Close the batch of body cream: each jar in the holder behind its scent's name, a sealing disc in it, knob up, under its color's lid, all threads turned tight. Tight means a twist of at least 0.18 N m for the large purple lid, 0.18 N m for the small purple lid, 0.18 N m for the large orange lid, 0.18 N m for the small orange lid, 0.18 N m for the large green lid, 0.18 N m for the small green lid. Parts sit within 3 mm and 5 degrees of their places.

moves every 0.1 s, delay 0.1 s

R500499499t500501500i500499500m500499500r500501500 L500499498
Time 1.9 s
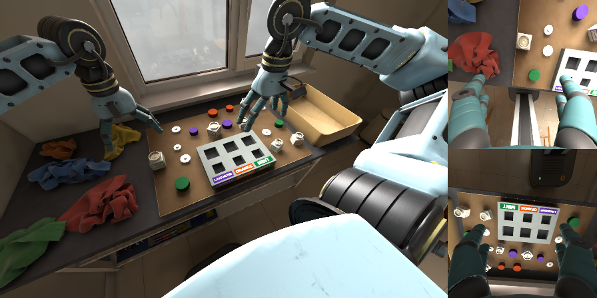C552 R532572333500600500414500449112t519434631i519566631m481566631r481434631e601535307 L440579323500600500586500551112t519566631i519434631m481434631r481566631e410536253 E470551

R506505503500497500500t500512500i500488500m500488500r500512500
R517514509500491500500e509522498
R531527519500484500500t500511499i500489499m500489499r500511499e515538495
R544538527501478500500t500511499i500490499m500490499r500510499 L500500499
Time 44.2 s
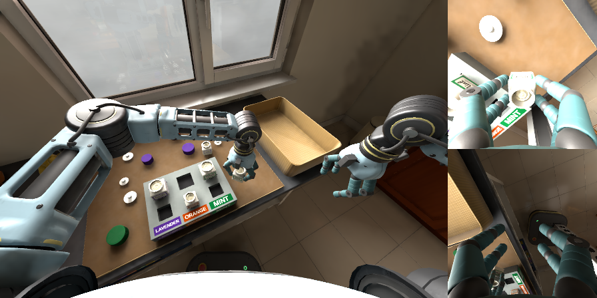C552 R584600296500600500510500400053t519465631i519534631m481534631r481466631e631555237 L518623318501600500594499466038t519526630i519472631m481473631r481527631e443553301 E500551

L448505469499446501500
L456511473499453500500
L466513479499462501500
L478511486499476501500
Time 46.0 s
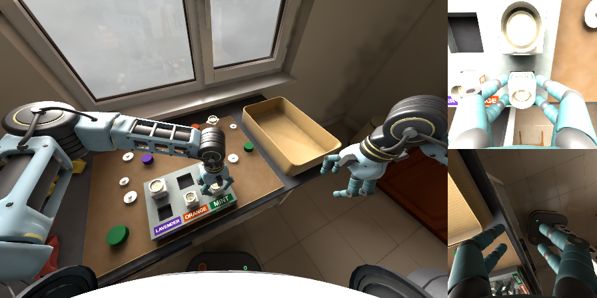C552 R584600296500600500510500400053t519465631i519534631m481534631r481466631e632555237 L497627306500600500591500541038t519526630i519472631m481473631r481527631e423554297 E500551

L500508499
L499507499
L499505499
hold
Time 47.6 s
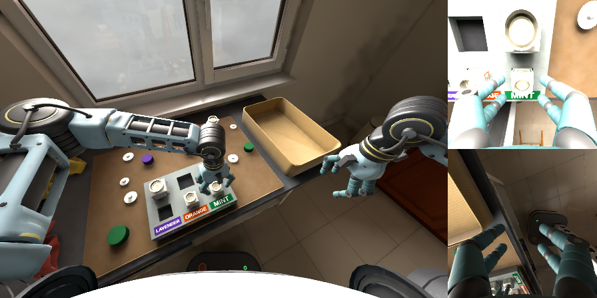C552 R584600296500600500510500400053t519465631i519534631m481534631r481466631e632554237 L497623306500600500591500541052t519534630i519465631m481465631r481534631e423551297 E500551

hold
hold
L490489503i500501500m500501500
L478479507501500500500t500495500i500507499m500507499r500493499
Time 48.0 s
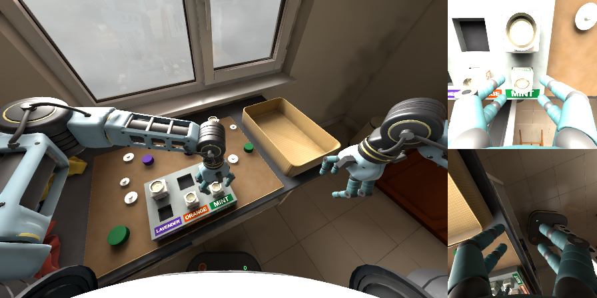C552 R584601296500600500510500400053t519465631i519534631m481534631r481466631e632555237 L497622306500600500591500541053t519534630i519465631m481465631r481534631e423551297 E500551

L458474515t500497500i500503500m500503500r500497500
L440476521t500494500i500509499m500509499r500491499
L427484526t500500501i500500501m500500501r500500501
L421491529
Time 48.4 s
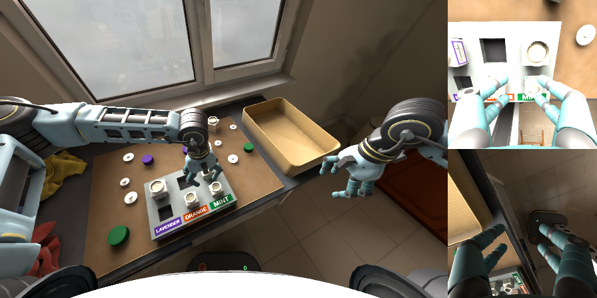C552 R584601296500600500510500400053t519465631i519534631m481534631r481466631e632555237 L485615311500600501591499541042t519530631i519472630m481472631r481528630e413548293 E500551

L418498530
L418502530m500498500r500502500
L417505530
L417508530
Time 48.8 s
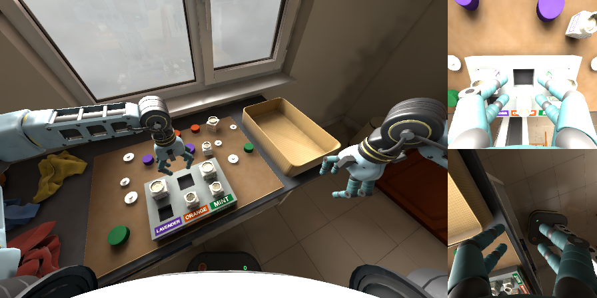C552 R585601296500600500510500400053t519465631i519534631m481534631r481466631e632555237 L461614320501600500591499541045t519531631i519470631m481469631r481531631e397549281 E500551

L417511530e476504469
L417514530
L418517530
L419519530
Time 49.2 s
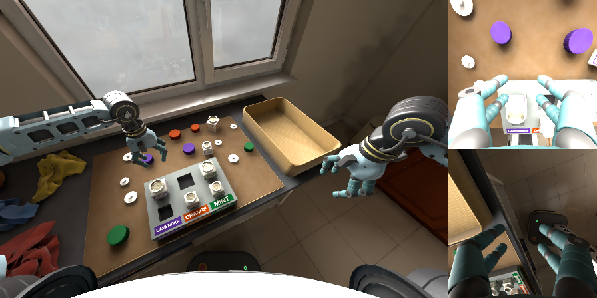C552 R585600296500600500510500400053t519465631i519534631m481534631r481466631e632554237 L436616329501600500591499541045t519531631i519469631m481469631r481531631e389550271 E500551

L419523530
L421526529
L427530527
L436533523
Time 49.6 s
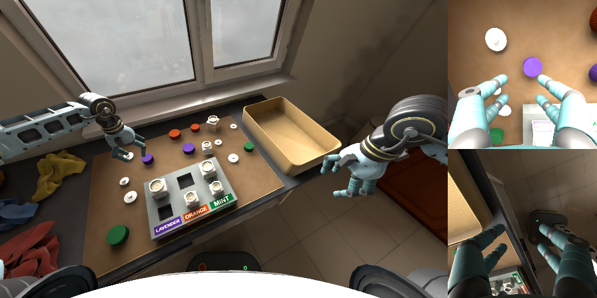C552 R585599296500600500510500400053t519465631i519534631m481534631r481466631e632555237 L412623339501600500591499541045t519531631i519469631m481469631r481531631e387553268 E500551

L451535518
L466533512
L480524506
L491514503501500501500
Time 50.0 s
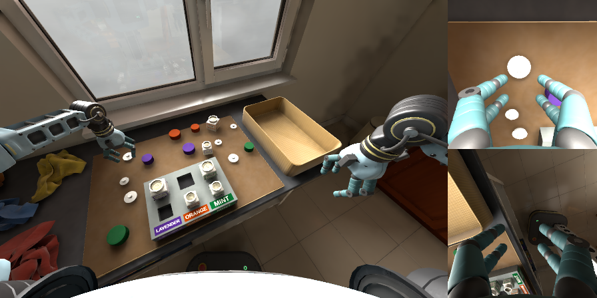C552 R585599296500600500510500400053t519465631i519534631m481534631r481466631e632555237 L397633344501600500591499541045t519531631i519469631m481469631r481531631e389556270 E500551

hold
hold
hold
L500500499
hold
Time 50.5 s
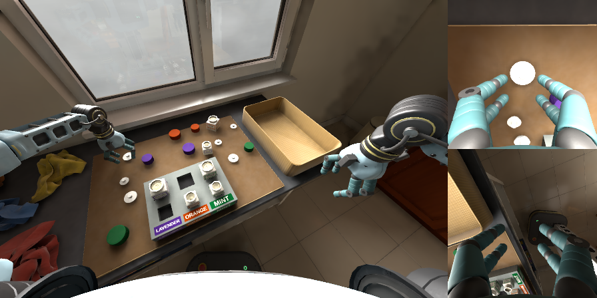C552 R585599296500600500510500400053t519465631i519534631m481534631r481466631e632555237 L395636345500600500591500541045t519531631i519469631m481469631r481531631e389558272 E500551

hold
hold
L501499499
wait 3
L500504500t500495500i500505500m500505500r500495500
L501509500e504501506
L501513500t500494500i500505500m500505500r500495500
L501513500t500494500i500506500m500506500r500495500
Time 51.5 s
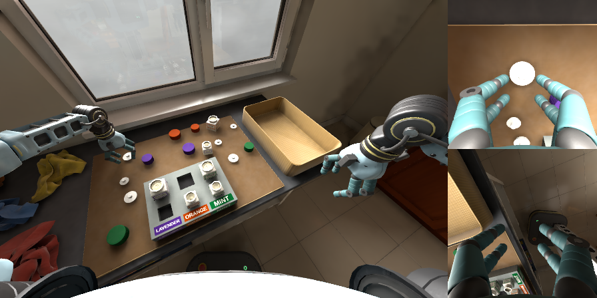C552 R585599296500600500510500400053t519465631i519534631m481534631r481466631e632555237 L395637345500600500591500541039t519528631i519472631m481472631r481528631e389558272 E500551

L501509499500500500500t500494500i500506500m500506500r500495500
Lt500494500i500506500m500506500r500495500
Lt500494500i500505500m500506500r500495500
Lt500494500i500501500m500506500r500495500
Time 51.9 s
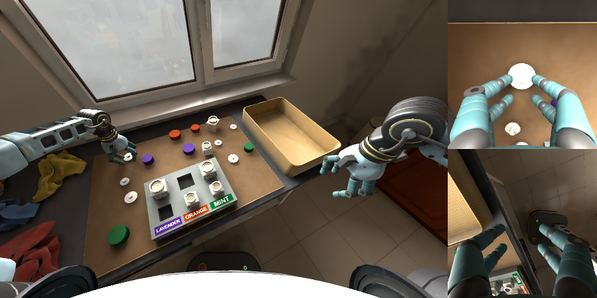C552 R585600296500600500510500400053t519465631i519534631m481534631r481466631e632555237 L396640345500600500591500541028t519522631i519477631m481477631r481523631e390559273 E500551

Lt500499500m500506500r500495500
L499503499t500500499m500506500r500495500
Lm500506500r500495500
Lm500506500r500495500
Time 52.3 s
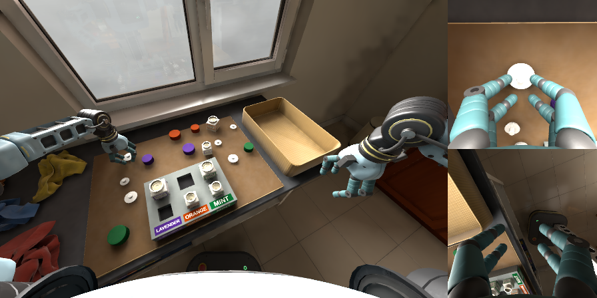C552 R584600297500600500510500400053t519465631i519534631m481534631r481466631e632555237 L396640346500600501591500541027t519520632i519476632m481485631r481517631e390559273 E500551

Li500501500m500506500r500495500
Lm500506500r500495500
Lm500506500r500495500
Lr500495500
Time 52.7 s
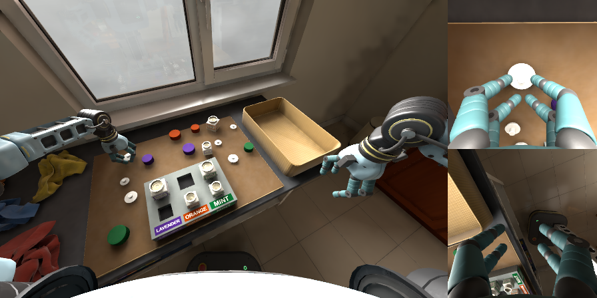C552 R585600297500600500510500400053t519465631i519534631m481534631r481466631e632555238 L395640346500600501591500541027t519520631i519477631m481492631r481511631e390559273 E500551

Lr500495500
Li500502500m500502499r500499500
Lt500496499i500507498m500507496r500494497
Lt500493498i500511497m500511494r500491495
L501500498
L508491492
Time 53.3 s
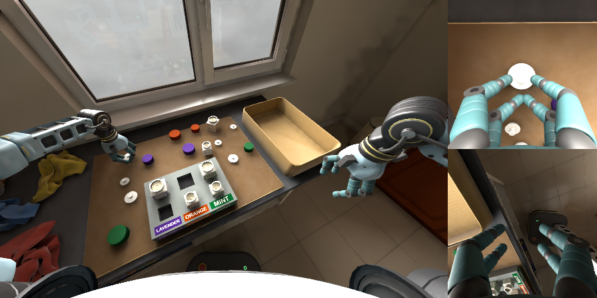C552 R585600297500600500510500400053t519465631i519534631m481534631r481466631e632555238 L395640346500600501591500541027t519520631i519477631m481496631r481508631e390559273 E500551

L517480484499500499500
L530466472
L541456462
L550453455
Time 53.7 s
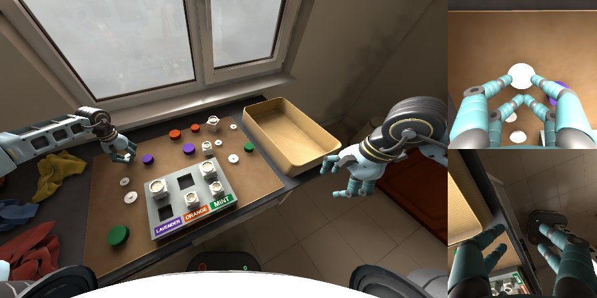C552 R585600296500600500510500400053t519465631i519534631m481534631r481466631e632555237 L400636342500600500591500541027t519520631i519477631m481496631r481508631e388557269 E500551

L555455452
L558459450
L559464448
L561469446
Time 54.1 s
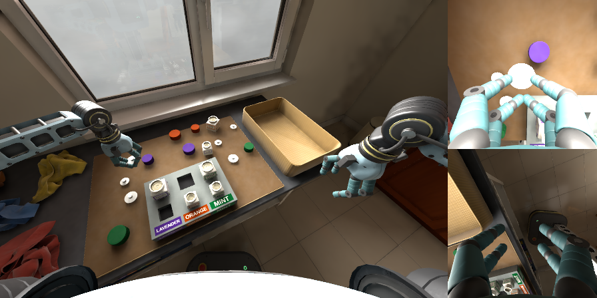C552 R585600296500600500510500400053t519465631i519534631m481534631r481466631e632555237 L418621327500600501591500541027t519520631i519477631m481496631r481508631e383554260 E500551

L561476444
L560485446e501493501
L555495450
L546505458
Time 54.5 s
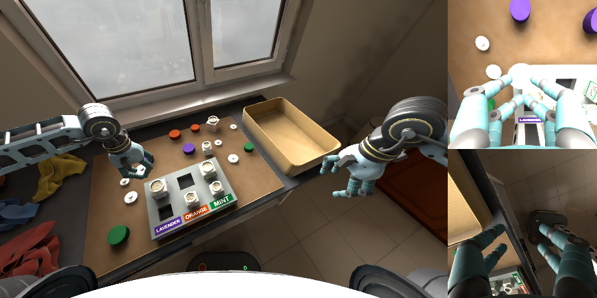C552 R585600297500600500510500400053t519465631i519534631m481534631r481466631e632555237 L436614311500600501591500541027t519520631i519477631m481496631r481508631e381552257 E500551

L535512467
L522511479
hold
L504503495
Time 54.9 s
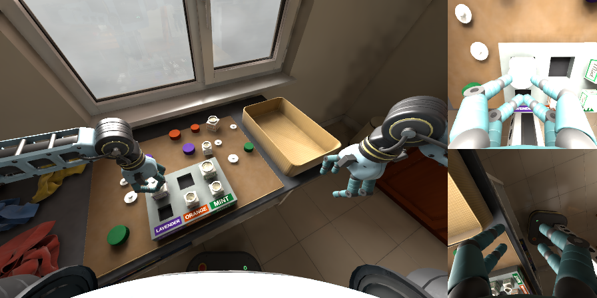C552 R585600297500600500510500400053t519465631i519534631m481534631r481466631e632555237 L447617301500600500591500541027t519520631i519477631m481496631r481508631e383551260 E500551

hold
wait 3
L500501499
L501502499500500501500
L501504498
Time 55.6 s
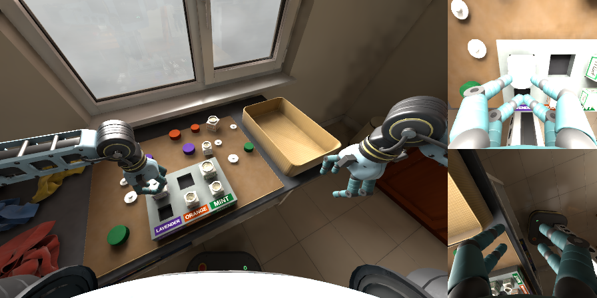C552 R585600297500600500510500400053t519465631i519534631m481534631r481466631e632555237 L448617301501600500591500541027t519520631i519477631m481496631r481508631e383552261 E500551

L500505498
L500507499
L500507499
L500508499
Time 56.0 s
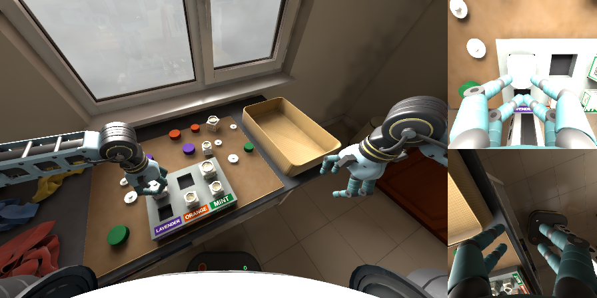C552 R585600297500600500510500400053t519465631i519534631m481534631r481466631e632555237 L448619300500600499591501541027t519520631i519477631m481496631r481508631e383552261 E500551

L500506499
hold
L500500499
hold
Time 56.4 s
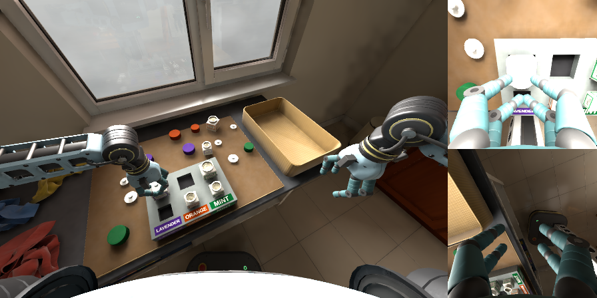C552 R585600297500600500510500400053t519465631i519534631m481534631r481466631e632555237 L448621300500600500591500541027t519520631i519477631m481496631r481508631e383553262 E500551

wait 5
L499500499t500495498i500509497m500505497r500495497
Lt500501500i500503499m500492500r500506500
Lt500506500i500497500m500480501r500517501
Lt500507500i500496500m500478501r500518501
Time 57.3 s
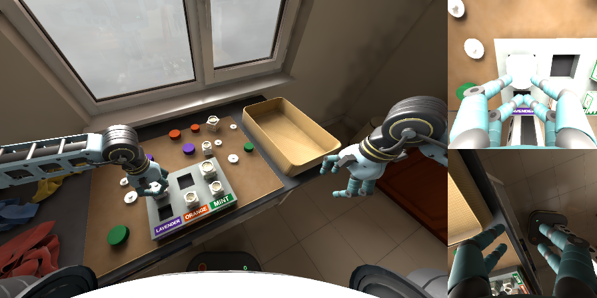C552 R585600297500600500510500400053t519465631i519534631m481534631r481466631e632555237 L448621300500600500591501541027t519521631i519477631m481495630r481509630e383553262 E500551

Lt500507500i500495500
Lt500503500
hold
hold
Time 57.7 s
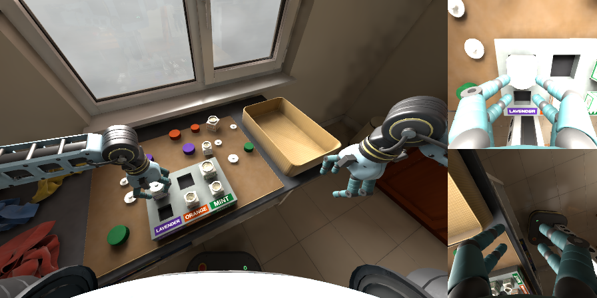C552 R585600297500600500510500400053t519465631i519534631m481534631r481466631e632555237 L448621300500600500591500541038t519528631i519473631m481474631r481526631e383553262 E500551

hold
L497484499501501500500t500503501i500496501m500496500r500505500
L491470498501503499500
L471468496501505499500t500503500i500497500
L450480494500506500500
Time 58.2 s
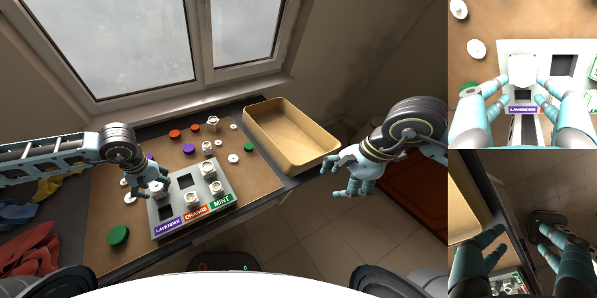C552 R585600296500600500510500400053t519465631i519534631m481534631r481466631e632555237 L447617300500600500592500540043t519530632i519470631m481470631r481529631e383552260 E500551

L437507493500507500500
L434531492500508500500
L441549493500508501500
L450556494500508501500
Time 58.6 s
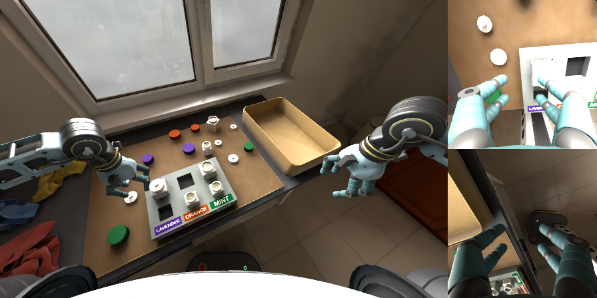C552 R585600297500600500510500400053t519465631i519534631m481534631r481466631e632555237 L431616299501600501594499534046t519531631i519469631m481469631r481531631e378554244 E500551

L463553495500507501500
L474546495500506501500
L485531496
hold
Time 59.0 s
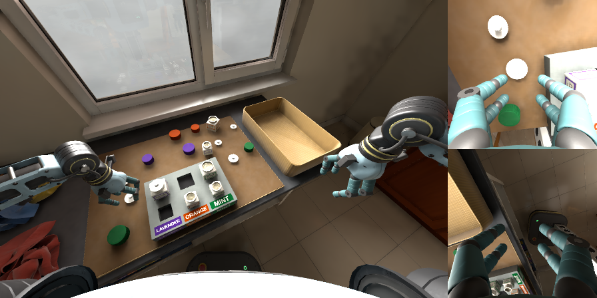C552 R585600297500600500510500400053t519465631i519534631m481534631r481466631e632555238 L418632298501600500596499526046t519531631i519469631m481469631r481531631e377557236 E500551

hold
L499502499
hold
hold
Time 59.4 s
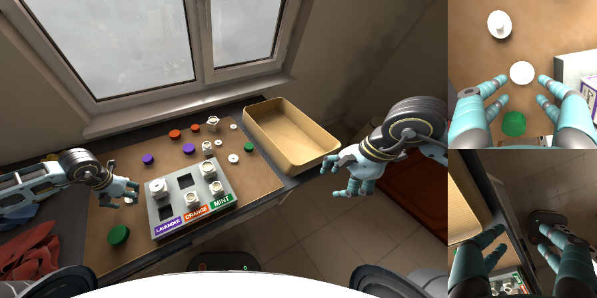C552 R585600297500600500510500400053t519465631i519534631m481534631r481466631e632555238 L416636297500600500597500525046t519531631i519469631m481469631r481531631e377557236 E500551

L500505500t500495500i500505500m500505500r500495500
L500510500
L500514500t500495500i500505500m500506500r500494500
L500514499t500495500i500505500m500506500r500494500
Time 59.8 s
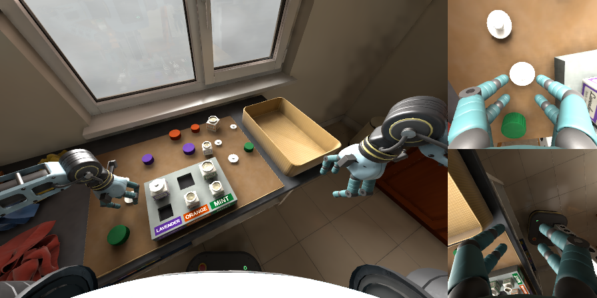C552 R585600297500600500510500400053t519465631i519534631m481534631r481466631e632555238 L416637297500600500597500525042t519529631i519471631m481471631r481529631e377557237 E500551

Lt500495500i500505500m500506500r500494500
L500505499t500495500i500505500m500506500r500494500
Lt500495500i500505500m500506500r500494500
Lt500494500m500506500r500494500
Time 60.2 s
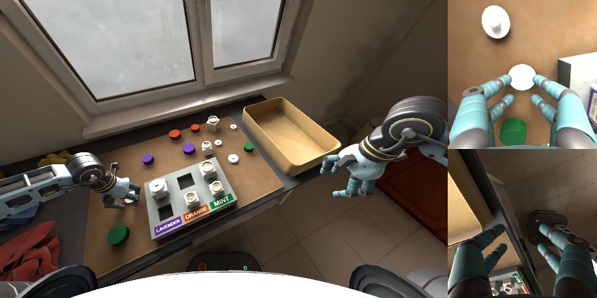C552 R585600297500600500510500400053t519465631i519534631m481534631r481466631e632555238 L416640297500600500597500525031t519523631i519476631m481479631r481522631e377557238 E500551

Lt500494500m500506500r500494500
Lt500499500i500505500m500506500r500494500
Li500501500m500506500r500494500
Lm500506500r500494500
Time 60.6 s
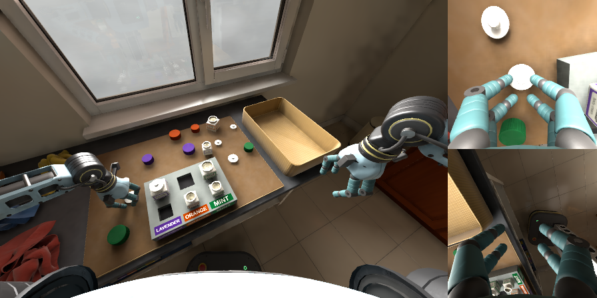C552 R585600297500600500510500400053t519465631i519534631m481534631r481466631e632555238 L416640298500600501597500525026t519519632i519477631m481485631r481516631e377558238 E500551

Lm500506500r500494500
Lm500506500r500494500
Lm500502499r500498499
Lt500495498i500506498m500505497r500495497
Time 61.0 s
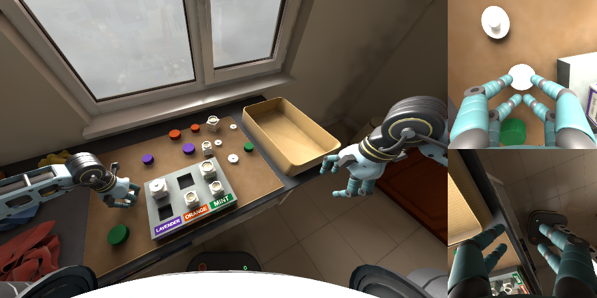C552 R585600297500600500510500400053t519465631i519534631m481534631r481466631e632555238 L416640298500600501597500525026t519520631i519478631m481492631r481508631e377557238 E500551

Lt500493498i500511497m500509495r500491495
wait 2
L500488499499500500500
L501472500
L509453502
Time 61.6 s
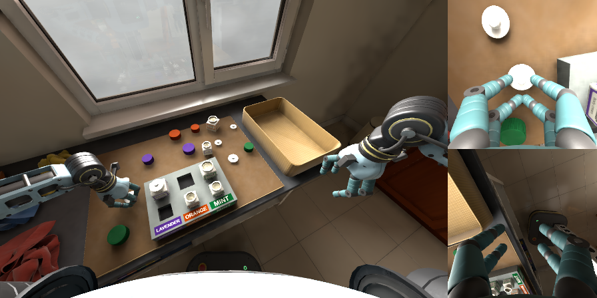C552 R585600297500600500510500400053t519465631i519534631m481534631r481466631e632555238 L416639297500600500597500525026t519519631i519478631m481494630r481506630e377557238 E500551

L519440505
L535439510
L548444515
Re500500501 L560455518e511485559
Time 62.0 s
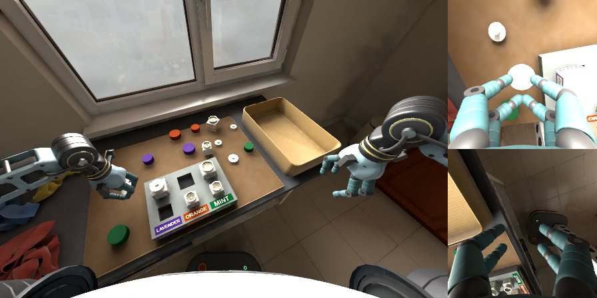C552 R585600297500600500510500400053t519465631i519534631m481534631r481466631e632555238 L423622300500600500597500525026t519519631i519477631m481494630r481506630e377556238 E500551

L567465520e518481568
L571474521e526479573
L574482521e536480575
L576489522
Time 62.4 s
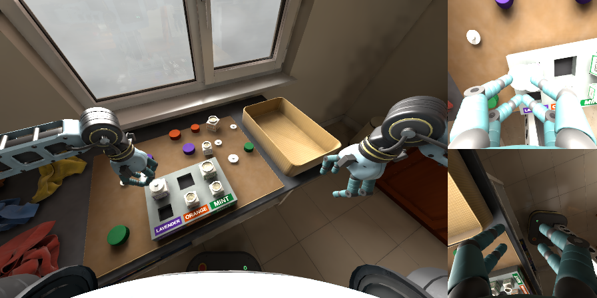C552 R585600297500600500510500400053t519465631i519534631m481534631r481466631e632555237 L442612306499600500597501525026t519519631i519477631m481494630r481506630e381551257 E500551

L577495522
L577501523
L577507522
L572513520
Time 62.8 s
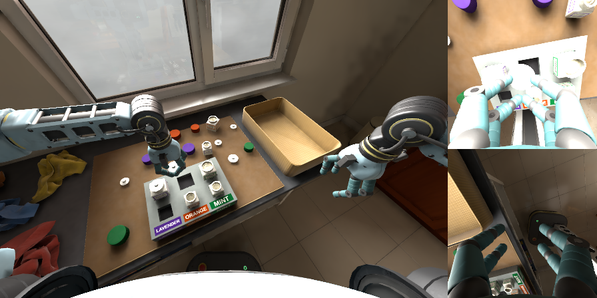C552 R585600296500600500510500400053t519465631i519534631m481534631r481466631e632555237 L465610313499600499597501525026t519519631i519477631m481494630r481506630e395547278 E500551

L566517518e557505540
L553520514e550506530
L541519511
L525515507
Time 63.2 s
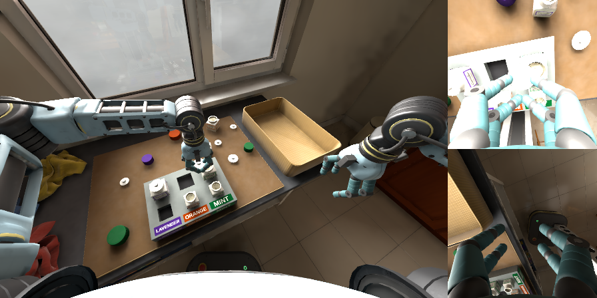C552 R584600296500600500510500400053t519465631i519534631m481534631r481466631e632555237 L485615319499600499597501525026t519519631i519477631m481494630r481506630e412548292 E500551

hold
hold
hold
L500500499
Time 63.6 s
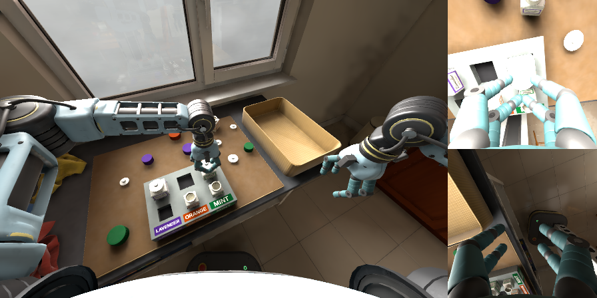C552 R584600296500600500510500400053t519465631i519534631m481534631r481466631e632555237 L489618321500600500597501525026t519519631i519477631m481494630r481506630e419549295 E500551

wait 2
L499501499
L499502499
L499504499
L499505499
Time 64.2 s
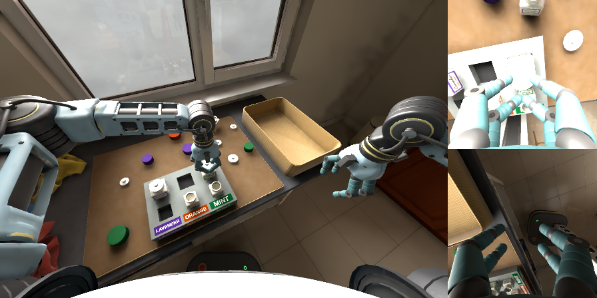C552 R584600296500600500510500400053t519465631i519534631m481534631r481466631e632555237 L490618321500600500597500525026t519519631i519477631m481494630r481506630e419549295 E500551

L499506499
L499507499
L499507499
hold
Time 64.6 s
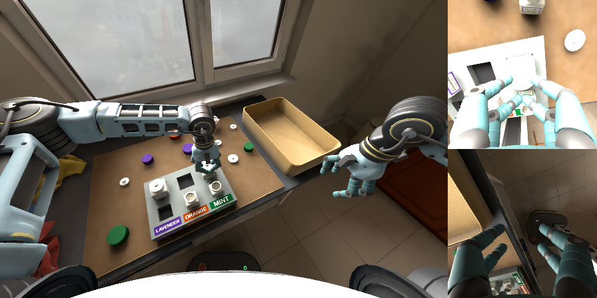C552 R584600296500600500510500400053t519465631i519534631m481534631r481466631e632555237 L490620321500600500597500525026t519519631i519477631m481494630r481506630e419550296 E500551

L499500499
hold
hold
hold
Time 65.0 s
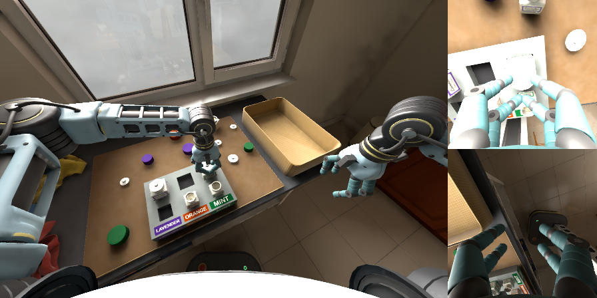C552 R584600296500600500510500400053t519465631i519534631m481534631r481466631e632555237 L490621321500600500597500525026t519519631i519477631m481494630r481506630e419551296 E500551

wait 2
Lt500493498r500493497
Lt500495498i500509498m500503498r500497498
Lt500501499i500503499m500492500r500508500
Lt500506500i500497500m500482501r500518501
Lt500507500i500495500m500480501r500519501
Lt500507501i500494501r500514501
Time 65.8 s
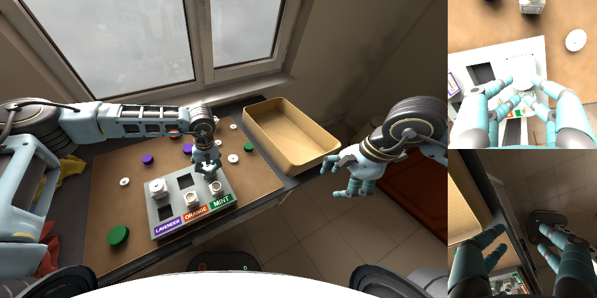C552 R584600296500600500510500400053t519465631i519534631m481534631r481466631e632555237 L490621321500600500597500525027t519521630i519478631m481487630r481513630e419551296 E500551

Lt500505500i500495500
Lt500501500i500496500
hold
hold
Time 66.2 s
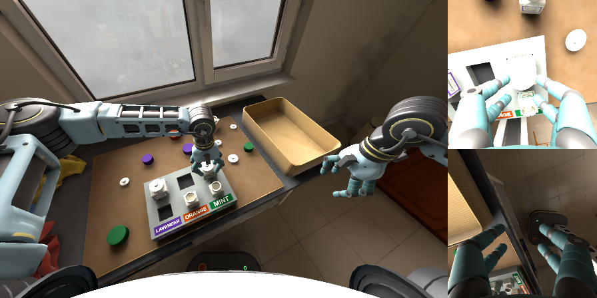C552 R584600296500600500510500400053t519465631i519534631m481534631r481466631e632555237 L490621321500600500597500525039t519528631i519473631m481473631r481526631e419551296 E500551

L499499499i500500501
Li500501500
L498499499i500502500
L498499499
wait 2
L497485499t500499500i500501500m500501500
